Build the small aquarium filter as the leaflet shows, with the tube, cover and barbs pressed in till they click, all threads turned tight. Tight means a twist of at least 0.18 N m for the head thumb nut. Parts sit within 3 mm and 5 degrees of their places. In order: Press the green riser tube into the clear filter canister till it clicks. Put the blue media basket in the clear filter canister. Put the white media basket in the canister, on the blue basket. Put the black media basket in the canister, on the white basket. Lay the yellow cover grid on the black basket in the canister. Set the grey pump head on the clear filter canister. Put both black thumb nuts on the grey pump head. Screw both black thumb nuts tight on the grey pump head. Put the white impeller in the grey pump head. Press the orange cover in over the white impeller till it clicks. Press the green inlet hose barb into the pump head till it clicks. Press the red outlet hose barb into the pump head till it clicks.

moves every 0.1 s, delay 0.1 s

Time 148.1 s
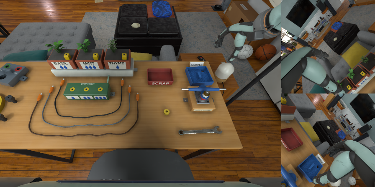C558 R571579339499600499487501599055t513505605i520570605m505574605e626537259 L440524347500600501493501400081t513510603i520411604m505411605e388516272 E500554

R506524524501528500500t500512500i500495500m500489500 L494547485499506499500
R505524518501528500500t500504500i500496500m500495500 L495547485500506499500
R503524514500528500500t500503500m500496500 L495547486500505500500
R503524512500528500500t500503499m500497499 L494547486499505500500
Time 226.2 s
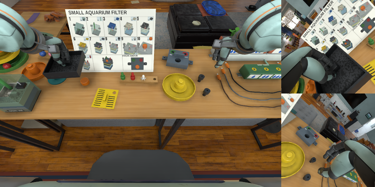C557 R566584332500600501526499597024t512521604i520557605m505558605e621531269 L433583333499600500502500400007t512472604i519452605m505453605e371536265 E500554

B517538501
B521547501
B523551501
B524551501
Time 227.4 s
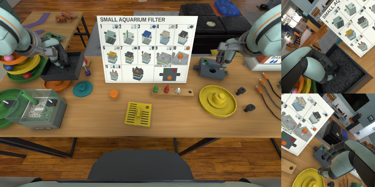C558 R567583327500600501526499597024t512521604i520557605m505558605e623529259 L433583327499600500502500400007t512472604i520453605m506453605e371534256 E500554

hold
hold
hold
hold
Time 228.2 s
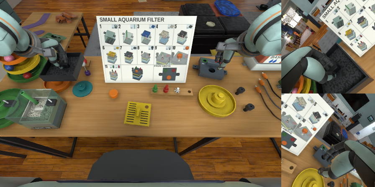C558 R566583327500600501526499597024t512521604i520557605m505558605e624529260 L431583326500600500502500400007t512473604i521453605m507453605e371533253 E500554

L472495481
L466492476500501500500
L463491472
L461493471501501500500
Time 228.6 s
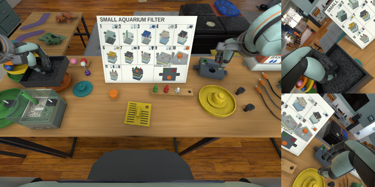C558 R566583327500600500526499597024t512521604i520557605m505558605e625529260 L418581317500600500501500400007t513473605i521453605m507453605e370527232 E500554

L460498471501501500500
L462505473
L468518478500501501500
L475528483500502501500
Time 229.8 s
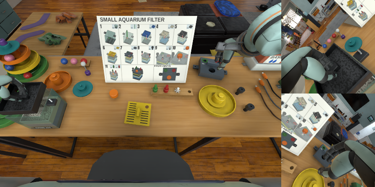C557 R566583327500600501526499597024t512521604i520557605m505558605e624529260 L399598304499600501499501400007t514473605i520453605m507454604e374520214 E500554

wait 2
L498500497
L497500497
hold
L499501497
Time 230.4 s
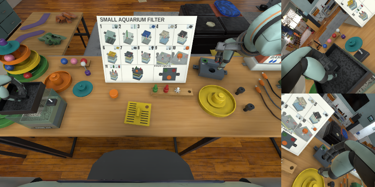C557 R566583327500600501526499597024t512521604i520557605m505558605e624529260 L398598304499600501499501400007t514473605i520453605m507454604e374520213 E500554

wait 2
L499501498
L499502500497502499500
L500503501494504497500
L500504500
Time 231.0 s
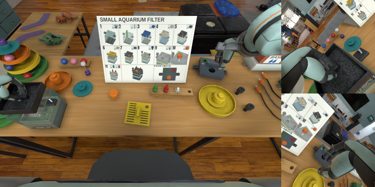C557 R566583327500600501526499597024t512521604i520557605m505558605e624529260 L398598304502600497496497400007t514473605i520453605m507454604e373521215 E500554

L499506498
L500506497499500500500
L500505497
L499506497
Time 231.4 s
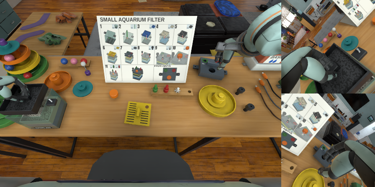C557 R566583327500600501526499597024t512521604i520557605m505558605e624529260 L398600304502600495495495400007t514473605i520453605m507454604e373521217 E500554

L499506498
L500506498
L500506498t499483494i500504498
L499506498
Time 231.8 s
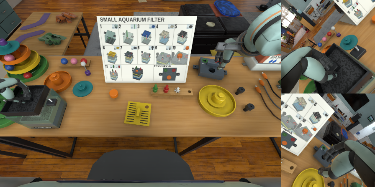C557 R566583327500600501526499597024t512521604i520557605m505558605e624529260 L398603304502600495495495400007t514473605i520452605m507454604e372522218 E500554

L499506497
L500506497
L500506498
L500506498
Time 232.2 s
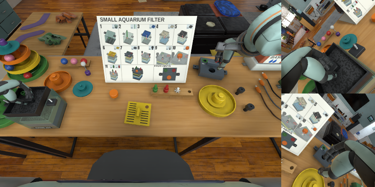C557 R566583327500600501526499597024t512521604i520557605m505558605e624529260 L398605304502600495495495400007t513473605i521452605m507454604e372523219 E500554

L500506498
L500506498
L499506497
L499506497
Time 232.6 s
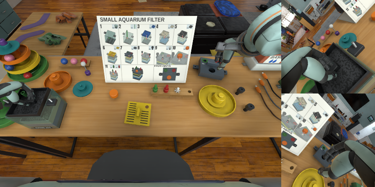C557 R566583327500600501526499597024t512521604i520557605m505558605e624529260 L398608304502600495495495400007t513473605i521452605m507454604e371523220 E500554

L500506498
L500506498
L500506497
L500506497
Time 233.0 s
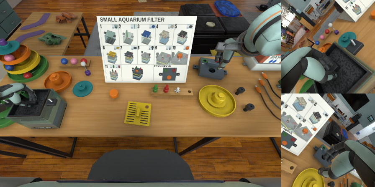C557 R566583327500600501526499597024t512521604i520557605m505558605e624529260 L398610304502600495495495400007t513473605i521452605m507454604e371524222 E500554

L500507498
L500507498
L500506498
L500506497
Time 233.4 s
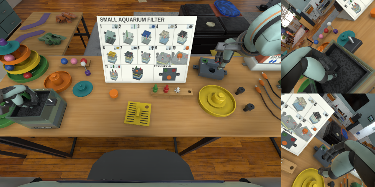C557 R566583327500600501526499597024t512521604i520557605m505558605e624529260 L398612304502600495495495400007t513473605i521452605m507454604e370525223 E500554

L500506497
L500506497
L500507497
L500507498
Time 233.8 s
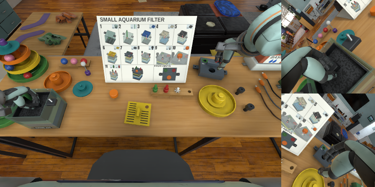C557 R566583327500600501526499597024t512521604i520557605m505558605e624529260 L398615304502600495495495400007t513473605i521452605m507454604e370526224 E500554

L500506498
L500504497
hold
hold
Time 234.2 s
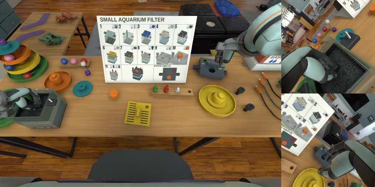C557 R566583327500600501526499597024t512521604i520557605m505558605e624529260 L398616304502600495495495400007t513473605i521452605m507454604e370526225 E500554

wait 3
L501502498
hold
hold
Lt501484494i499503499m498509495
Lt500492498i500502500m499504498
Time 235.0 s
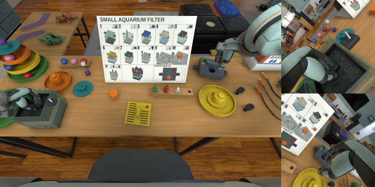C557 R566583327500600501526499597024t512521604i520557605m505558605e624529260 L398616304502600495495495400007t513473605i521452605m507454604e369527225 E500554

Lt500501500i501500500m501500500
Li500499500m500499500
Lt499502500m500499500
Lt499502500i500498500m500498500
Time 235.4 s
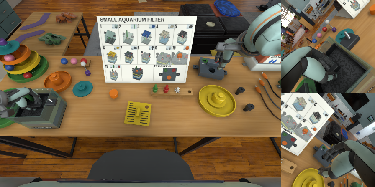C557 R566583327500600501526499597024t512521604i520557605m505558605e624529260 L398616304502600495495495400011t514475605i521451605m507452605e369527225 E500554

Lt500503500i500497500m500497500
Lt500505500i500493500m500491500
Lt500503499i499493500m499492500
Lt499502500m499494501
hold
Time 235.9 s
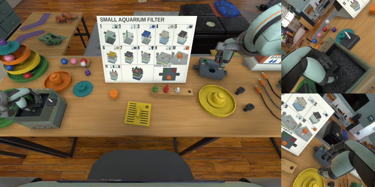C557 R566583327500600501526499597024t512521604i520557605m505558605e624529260 L398616304502600495495495400023t513479604i520444605m506444605e369527225 E500554

L500494497
L500482497
L501472497501501500500
L502466497501503500500e500501498
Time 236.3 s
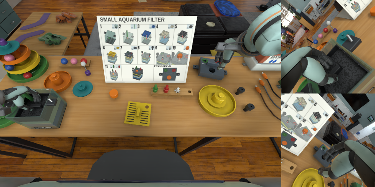C558 R566583327500600500526499597024t512521604i520557605m505558605e624529260 L398610304502600495495495400025t512480605i520442605m506442605e371523221 E500554

L509470498501508500500
L518480498500514500500
L526489499500517499500
L532493500501518499500
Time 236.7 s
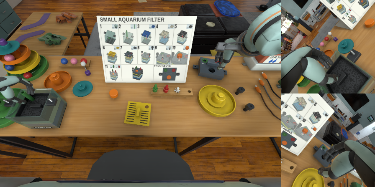C557 R566583327500600501526499597024t512521604i520557605m505558605e624529261 L404599305501600496480496402025t512480605i520442605m506442605e372522218 E500554

L536496499501518499500
L538497498501518499500
L540498498501518499500
L542499499501518499500
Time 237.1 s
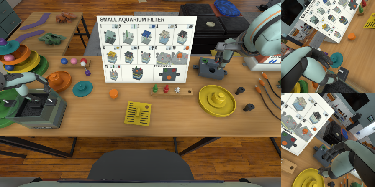C558 R566583327500600501526499597024t512521604i520557605m505558605e624529260 L421596305501600497453497412025t512480605i520442605m506442605e370526226 E500554

L543501499501518499500
L543502499501518499500
L543503499501518500500
L543505499501518500500e507522560
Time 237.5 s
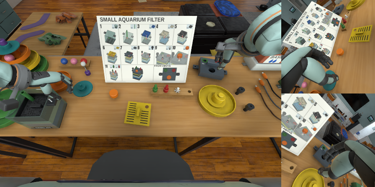C557 R566583327500600501526499597024t512521604i520557605m505558605e624529260 L440596305501600497431499428025t512480605i520442605m506442605e368533243 E500554

L544506499501517499500
L545507499501517499500
L545509499501518499500
L544510498501518500500
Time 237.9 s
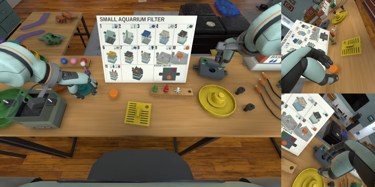C558 R566583327500600501526499597024t512521604i520557605m505558605e624529260 L459599306500600498414499449025t512480605i520442605m506442605e374540264 E500554

L543512498501518500500
L542515498501518499500
L541517498501518499500
L540520498501518500500
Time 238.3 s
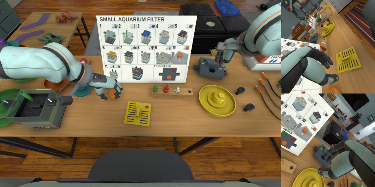C558 R566583327500600501526499597024t512521604i520557605m505558605e624529260 L478604306500600499403500475025t512480605i520442605m506442605e386549282 E500554

L536524498501517500500
L532528498501517500500
L524531497501515500500
L515531497501512500500
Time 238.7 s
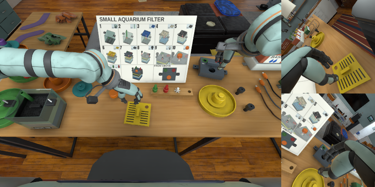C558 R566583327500600501526499597024t512521604i520557605m505558605e624529260 L493616306499600500400499502025t512480605i520442605m506442605e400560293 E500554

L507527497501508500500
L502522497500504500500
L500514497
hold
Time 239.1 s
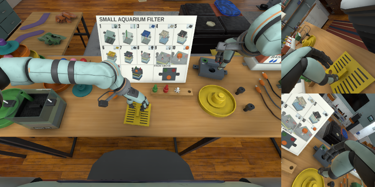C558 R566583327500600501526499597024t512521604i520557605m505558605e624529260 L496626306499600500401500513025t512480605i520442605m506442605e403567294 E500554

L499501498501500500500
hold
L500501497t500499500
L500505497t500502500i500497501m500497500
L501512497
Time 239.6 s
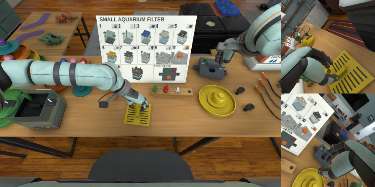C558 R566583327500600501526499597024t512521604i520557605m505558605e624529260 L496627306500600500401500513025t513480605i520442605m506442605e403567294 E500554

L501517497i500498500
L500518497
L499517497
L499513497
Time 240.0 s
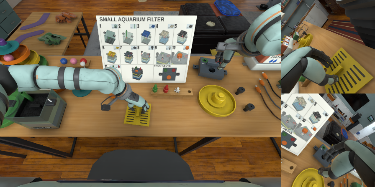C558 R566583327500600501526499597024t512521604i520557605m505558605e624529260 L496634306500600500401500513029t512482605i520440605m506439605e404572293 E500554

L500508497
hold
L499501497500500500500
hold
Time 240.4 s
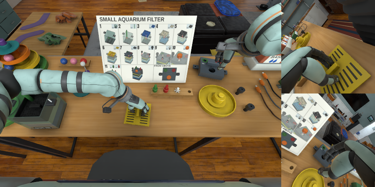C558 R566583327500600501526499597024t512521604i520557605m505558605e624529260 L497636306500600500401500513030t512482605i520440605m506440605e405574293 E500554

Lt501498500m499501500
Lt500493500i500505500m499505500
Lm500505500
Lt500494500i500505500m500505500
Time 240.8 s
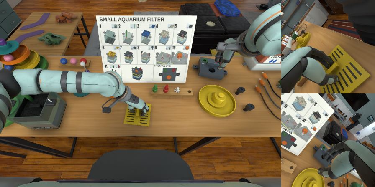C558 R566583327500600501526499597024t512521604i520557605m505558605e624529260 L496636306500600500401500513024t512479605i520442605m505442605e404574292 E500554

Lt500494500i500505500m500505500
Lt500494500i500505500m500505500
Lt500494500i500505500m500505500
Lt500493499i500505500m500506500
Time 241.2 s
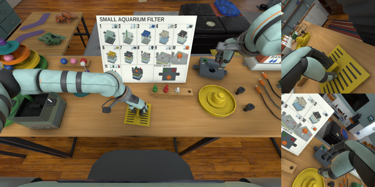C558 R566583327500600501526499597024t512521604i520557605m505558605e624529260 L496636306500600500401500513012t512472605i520448605m505448606e404574293 E500554

Lt500493500i500500499m500500499
Lt501494498i499503499m500502498
Lt501489496i499505498m500505497
Lt502486494i499508498m499508497
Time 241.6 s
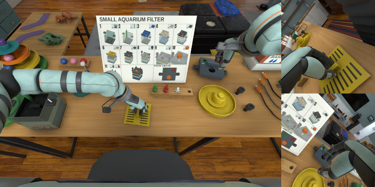C558 R566583327500600501526499597024t512521604i520557605m505558605e624529260 L496636306500600500401500513009t512470605i520449605m505448605e404574293 E500554

hold
hold
L500500498m500507497
L500493498
L500482497
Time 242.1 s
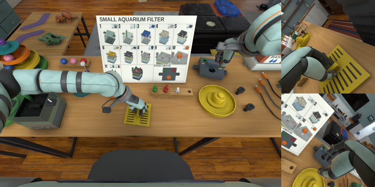C558 R566583327500600501526499597024t512521604i520557605m505558605e624529260 L496636306500600500401500513007t513469605i521450606m505450605e404573293 E500554

L497470496500496500500
L493461497500491500500
L484458497500487500500
L475459496500484500500
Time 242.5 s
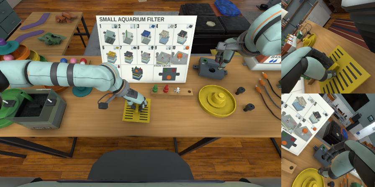C558 R566583327500600501526499597024t512521604i520557605m505558605e624529259 L494621306500600500400500504007t513469605i521450606m505450605e398561292 E500554

L467464496500481500500
L461470496500480500500
L457474496500480501500
L454478496499479501500
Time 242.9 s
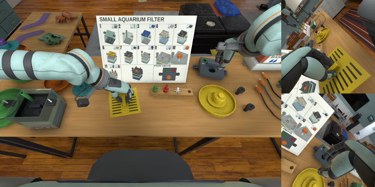C558 R566583327500600501526499597024t512521604i520557605m505558605e624529260 L479605306501600501403501475007t513469605i521450606m505450605e383548279 E500554

L453482497499479500500
L452485497500479500500
L451488497500479500500
L450490497499479501500
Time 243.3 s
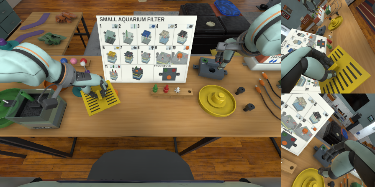C558 R566583327500600501526499597024t512521604i520557605m505558605e624529260 L458597305501600501416501446007t513469605i521450606m505450605e371537255 E500554

L449491497499479501500
L449493498500478500500
L449495497500478500500
L449497496500478501500
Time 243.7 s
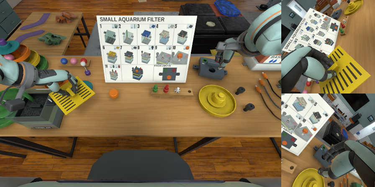C558 R566583327500600501526499597024t512521604i520557605m505558605e624529260 L436593305501600501438501421007t513469605i521450606m505450605e369527231 E500554

L448498497500478501500
L447500497500477501500
L449503497500476501500
L451506497500475500500e498503501
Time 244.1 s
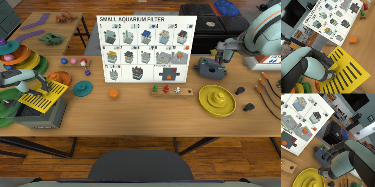C557 R566583327500600501526499597024t512521604i520557605m505558605e624529260 L413592304501600501469501405007t513469605i521450606m505450605e373521215 E500554

L460509497500477500500
L473512497500481501500
L486515498500487501500
L495516498t501487495i498508497
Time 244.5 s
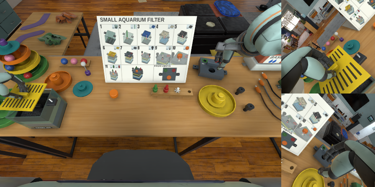C557 R566583327500600501526499597024t512521604i520557605m505558605e624529261 L399597304501600501501501400007t513469605i521450606m505450605e374521213 E500554

L499513498500499501500
hold
hold
hold
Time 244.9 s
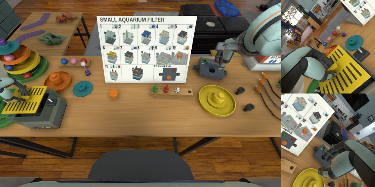C557 R566583327500600501526499597024t512521604i520557605m505558605e624529260 L398601304500600501503501400007t512470604i520450605m505450605e373521215 E500554

hold
hold
L500501498499500498500
L500502498498500497500
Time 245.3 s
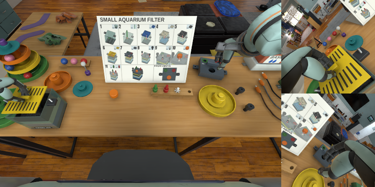C557 R566583327500600501526499597024t512521604i520557605m505558605e624529260 L398600304501600500503500400007t512470604i520450605m505450605e373522215 E500554

L500504498499500498500
L499505498
L499506497
L500507497
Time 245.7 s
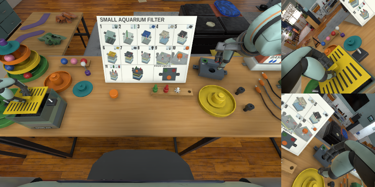C557 R566583327500600501526499597024t512521604i520557605m505558605e624529260 L398602304503600499503499400007t512470604i520450605m505450605e373522216 E500554

L500506498
L499506498
L499506497
L499506497
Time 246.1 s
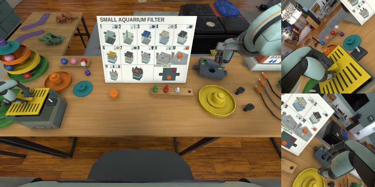C557 R566583327500600501526499597024t512521604i520557605m505558605e624529260 L398604304503600499503499400007t512470604i520450605m505450605e372522217 E500554

L500507498
L500507498
L500506497
L500506497
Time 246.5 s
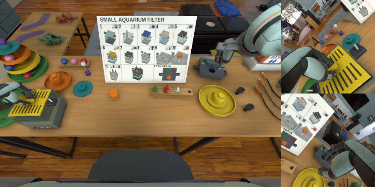C557 R566583327500600501526499597024t512521604i520557605m505558605e624529260 L398607304504600499503499400007t512470604i520450605m505450605e371523219 E500554

L499507498
L499507498
L500507497
L500506497
